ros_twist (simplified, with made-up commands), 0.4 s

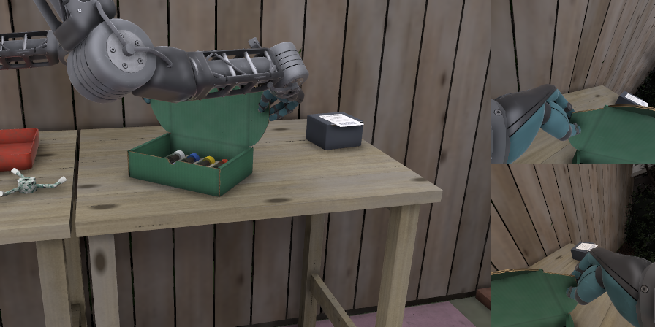R 584 -268 169, 5 71 -70, 100 -3 4, 0, tips 15 39 123, 21 51 124, 4 54 125, -13 51 122. L 487 16 167, 48 -53 -70, -76 -65 -3, 0, tips 15 -37 125, 24 -48 125, 3 -52 125, -13 -48 122. Base. Camera -289 -1058 458, 67 65 -34, 70 -71 3

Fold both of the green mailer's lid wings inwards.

right_twist: {linear: {x: -0.026, y: -0.003, z: -0.001}, angular: {x: 0.03, y: 0.01, z: -0.73}}
right_gripper: {position: 0.000}
right_thumb: {thumb_x: 0.000, thumb_y: 0.000, thumb_z: 0.000}
right_index: {index_x: 0.000, index_y: 0.000, index_z: 0.000}
right_middle: {middle_x: 0.000, middle_y: 0.000, middle_z: 0.000}
right_ring: {ring_x: 0.000, ring_y: 0.000, ring_z: 0.000}
left_twist: {linear: {x: -0.020, y: -0.013, z: -0.002}, angular: {x: -0.02, y: 0.00, z: 0.72}}
left_gripper: {position: 0.000}
left_thumb: {thumb_x: 0.000, thumb_y: 0.000, thumb_z: 0.000}
left_index: {index_x: 0.000, index_y: 0.000, index_z: 0.000}
left_middle: {middle_x: 0.001, middle_y: -0.003, middle_z: 0.002}
left_ring: {ring_x: 0.000, ring_y: 0.000, ring_z: 0.000}
cmd_vel: {linear: {x: 0.000, y: 0.000}, angular: {z: 0.000}}
